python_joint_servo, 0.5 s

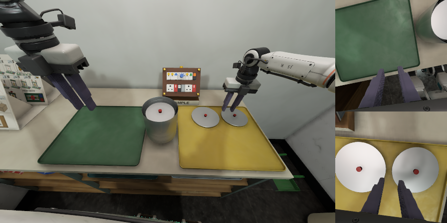R joints 98 30 -109 59 -76 81 -154, 599 -267 92, 0 0 -100, 0 -100 0, 32. L joints 129 62 -105 113 114 -101 51, 380 290 269, 0 0 -100, 0 -100 0, 32. Torso joints 356. Base. Head 6 46. Camera 150 8 506, 69 7 -72, 10 -100 0
right.servo_j([1.711, 0.532, -1.897, 1.029, -1.329, 1.420, -2.684])
right.gripper.move(0.032)
left.servo_j([2.260, 1.077, -1.836, 1.964, 1.996, -1.765, 0.890])
left.gripper.move(0.032)
torso.move(0.356)
base.move(0.000, 0.000, 0.000)
head.move(0.098, 0.803)

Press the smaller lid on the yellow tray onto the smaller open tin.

right.servo_j([1.593, 0.520, -1.884, 0.750, -1.335, 1.381, -2.938])
head.move(0.100, 0.803)
